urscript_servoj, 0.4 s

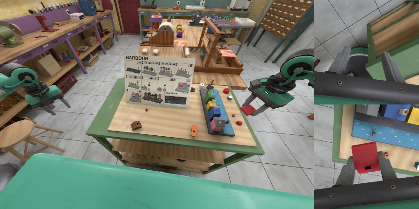R joints 119 71 -111 121 -79 90 -65, 465 -356 193, 1 2 -100, 92 40 1, 41. L joints 77 99 -78 116 -89 88 68, 394 555 123, 1 0 -100, 77 -63 0, 59. Torso joints 618. Base. Camera 130 11 555, 64 9 -76, 14 -99 0
servoj([2.0719, 1.2470, -1.9350, 2.1172, -1.3740, 1.5682, -1.1410]) # right
rq_move(160) # right
servoj([1.3450, 1.7215, -1.3588, 2.0286, -1.5504, 1.5374, 1.1947]) # left
rq_move(117) # left
set_torso([0.618])
set_base([0.000, 0.000, 0.0000])

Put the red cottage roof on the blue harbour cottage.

servoj([2.0689, 1.1639, -1.9452, 2.0924, -1.3542, 1.5327, -1.3912]) # right
rq_move(183) # right
servoj([1.3442, 1.7219, -1.3601, 2.0286, -1.5508, 1.5354, 1.1942]) # left
